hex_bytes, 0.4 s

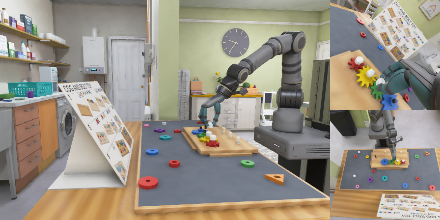R 174 170 826, 0 100 0, -99 0 -15, 14, tips 12 26 105, 18 52 106, 3 53 105. Base. Camera 265, 0 14 99, 100 -1 0

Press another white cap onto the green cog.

74E86283D80381287FFEA800800800800800800800800800800800800
